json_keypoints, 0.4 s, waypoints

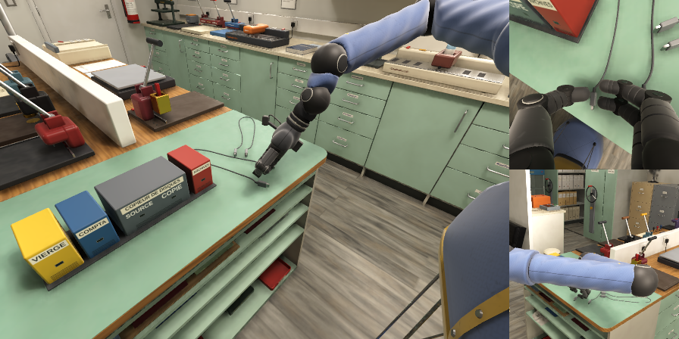R 603 -270 47, 44 31 -84, 14 -95 -28, 12, tips 0 -18 159, 15 17 160, -15 17 160. Camera 340 271 512, 36 -71 -61, -89 -46 1
{"arm": {"points": [550.4, -307.3, 148.0, 600.4, -254.6, 51.1, 604.9, -285.2, 42.1], "thumb": [0.0, -18.0, 158.9], "index": [15.2, 16.6, 160.4], "middle": [-15.2, 16.7, 160.1]}}

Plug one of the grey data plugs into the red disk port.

{"arm": {"points": [549.7, -307.7, 144.7, 599.9, -255.2, 47.9, 604.3, -285.6, 38.9], "thumb": [0.0, -17.9, 158.9], "middle": [-15.2, 16.6, 160.2]}}
